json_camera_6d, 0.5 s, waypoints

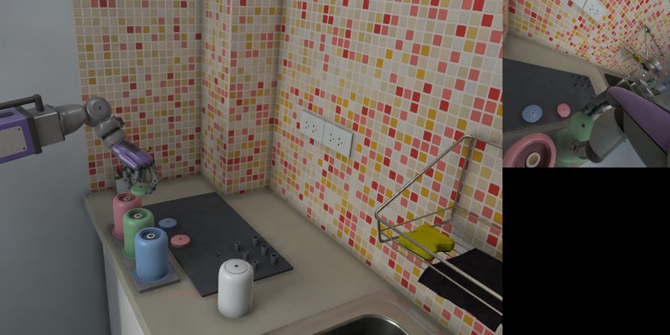R -298 51 1252, -5 91 41, 97 14 -21, 48, tips 15 13 122, 24 76 123, 6 76 123, -8 28 65, -16 31 56. Base. Camera 746, 5 -92 -40
{"arm": {"position": [-0.298, 0.051, 1.252], "rotation": [0.250, -0.384, 0.889, 0.967, 0.145, -0.210], "gripper": 0.048, "thumb": [0.015, 0.013, 0.122], "index": [0.024, 0.076, 0.123], "middle": [0.006, 0.076, 0.123], "ring": [-0.008, 0.028, 0.065], "little": [-0.016, 0.031, 0.056]}, "base": [0.000, 0.000, 0.000]}

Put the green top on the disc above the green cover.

{"arm": {"position": [-0.300, 0.077, 1.212], "rotation": [0.433, -0.345, 0.833, 0.901, 0.209, -0.381], "gripper": 0.033, "thumb": [0.016, 0.026, 0.120], "index": [0.023, 0.069, 0.123], "middle": [0.006, 0.069, 0.122], "ring": [-0.008, 0.028, 0.063], "little": [-0.016, 0.031, 0.058]}, "base": [0.000, 0.000, 0.000]}
